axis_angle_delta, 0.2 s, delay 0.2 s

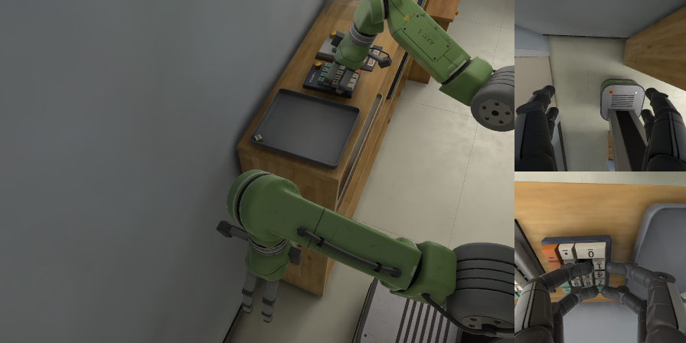R 489 -289 34, 32 3 -95, -3 100 2, 17, tips 18 -17 131, 18 16 132, -18 9 130, -18 -11 131. L 419 242 63, 0 0 -100, 0 -100 0, 126, tips 18 74 147, 18 -74 147, -18 -74 147, -18 74 147. Base. Camera 284 452 749, 31 -48 -82, -90 -43 -9

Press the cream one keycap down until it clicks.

right position: 0.0 0.0 0.7; rotation: -0.92 0.40 -0.04 1.2; gripper: 1.6; thumb: 0.0 0.1 -0.1; index: 0.0 0.0 -0.1; middle: 0.0 0.7 0.1; ring: 0.0 -0.6 0.0
left position: 0.0 0.0 0.0
base: 0.0 0.0 0.0
